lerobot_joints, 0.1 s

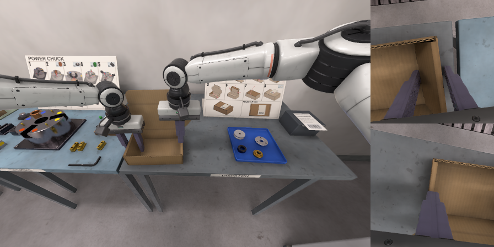R joints 108 11 -109 85 109 -77 73, 469 -19 77, 0 0 -100, 8 100 0, 0. L joints 108 34 -120 96 104 -69 51, 481 174 22, 0 -1 -100, 7 100 -1, 45. Torso joints 343. Base. Head -5 43. Camera 150 -8 458, 73 -7 -68, -9 -100 0
{"right_j1.pos": 108.0, "right_j2.pos": 11.4, "right_j3.pos": -109.2, "right_j4.pos": 84.9, "right_j5.pos": 109.4, "right_j6.pos": -77.0, "right_j7.pos": 72.7, "right_grip.pos": 0, "left_j1.pos": 108.1, "left_j2.pos": 33.7, "left_j3.pos": -120.3, "left_j4.pos": 95.7, "left_j5.pos": 104.4, "left_j6.pos": -68.7, "left_j7.pos": 51.4, "left_grip.pos": 35, "t1.pos": 343.5, "forward.pos": 0.0, "left.pos": 0.0, "turn_left.pos": 0.0, "pan.pos": -5.3, "tilt.pos": 43.1}

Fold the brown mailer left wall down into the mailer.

{"right_j1.pos": 106.9, "right_j2.pos": 11.2, "right_j3.pos": -110.0, "right_j4.pos": 84.7, "right_j5.pos": 108.7, "right_j6.pos": -76.0, "right_j7.pos": 72.7, "right_grip.pos": 0, "left_j1.pos": 107.7, "left_j2.pos": 33.5, "left_j3.pos": -120.5, "left_j4.pos": 94.8, "left_j5.pos": 104.3, "left_j6.pos": -69.1, "left_j7.pos": 50.8, "left_grip.pos": 4, "t1.pos": 342.6, "forward.pos": 0.1, "left.pos": 0.1, "turn_left.pos": 0.0, "pan.pos": -5.3, "tilt.pos": 43.1}
